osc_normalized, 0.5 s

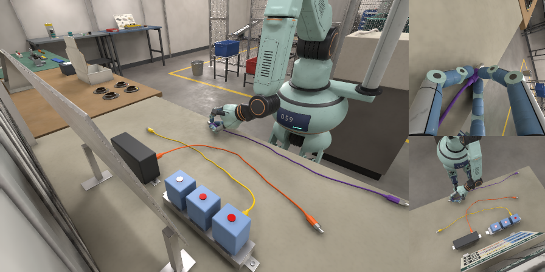R 373 -198 17, 2 -83 -56, -86 -30 41, 11, tips 0 -14 145, 9 5 143, -12 10 145. Base. Camera 914 287 432, -59 -59 -55, -69 72 -4

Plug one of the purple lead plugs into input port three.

[-0.001, 0.000, 0.158, 0.000, 0.000, 0.000, 0.86, 0.000, 0.000, 0.000, 0.011, 0.006, 0.005, -0.016, 0.009, 0.012, 0.000, 0.000, 0.000]
